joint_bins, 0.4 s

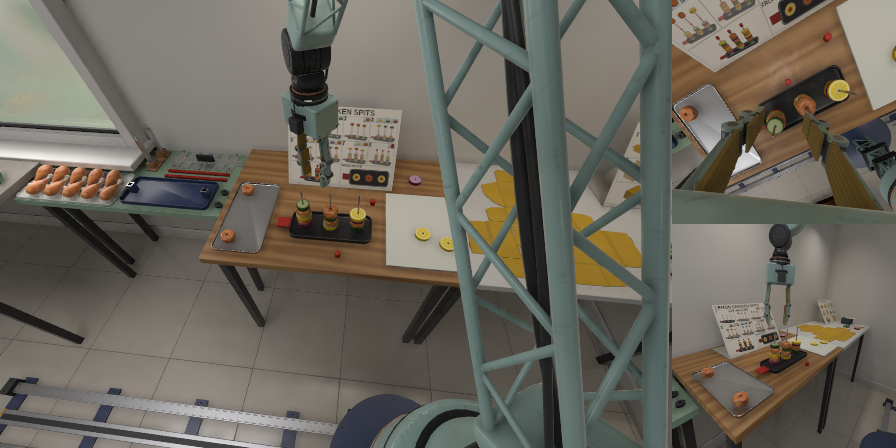R joints -28 35 105 0 39 64, 693 350 226, 1 0 -100, -59 -81 -1, 68. Torso joints 163. Camera 56 218 786, 62 7 -78, 11 -99 0

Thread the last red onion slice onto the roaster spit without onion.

153 130 118 128 136 103 98 128
